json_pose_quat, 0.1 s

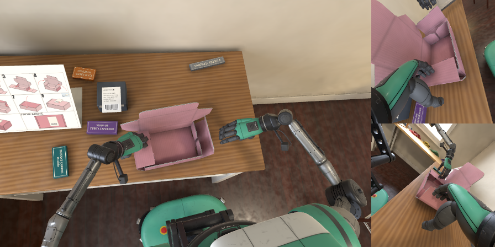R 394 -174 132, 1 29 -96, 1 96 29, 79, tips 15 0 125, 21 95 125, 4 94 125, -12 94 122, -28 95 107. L 437 213 91, 7 4 -100, -35 94 2, 73, tips 15 -2 124, 21 -90 125, 4 -91 125, -12 -92 122, -27 -92 108. Base. Camera 203 191 1105, 28 -19 -94, -23 -97 13
{"right": {"position": [0.394, -0.174, 0.132], "rotation": [0.007, 0.006, 0.989, 0.145], "gripper": 0.079, "thumb": [0.015, 0.000, 0.125], "index": [0.021, 0.095, 0.125], "middle": [0.004, 0.094, 0.125], "ring": [-0.012, 0.094, 0.122], "little": [-0.028, 0.095, 0.107]}, "left": {"position": [0.437, 0.213, 0.091], "rotation": [0.036, -0.179, 0.983, 0.014], "gripper": 0.073, "thumb": [0.015, -0.002, 0.124], "index": [0.021, -0.090, 0.125], "middle": [0.004, -0.091, 0.125], "ring": [-0.012, -0.092, 0.122], "little": [-0.027, -0.092, 0.108]}, "base": [0.000, 0.000, 0.000]}

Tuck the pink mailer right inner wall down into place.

{"right": {"position": [0.392, -0.174, 0.123], "rotation": [0.006, 0.001, 0.988, 0.154], "gripper": 0.071, "thumb": [0.015, 0.004, 0.125], "index": [0.021, 0.090, 0.125], "middle": [0.004, 0.089, 0.125], "ring": [-0.012, 0.089, 0.122], "little": [-0.028, 0.092, 0.108]}, "left": {"position": [0.434, 0.216, 0.080], "rotation": [0.028, -0.176, 0.983, 0.032], "gripper": 0.071, "thumb": [0.015, -0.003, 0.124], "index": [0.023, -0.090, 0.126], "middle": [0.004, -0.087, 0.125], "ring": [-0.012, -0.091, 0.122], "little": [-0.028, -0.093, 0.108]}}
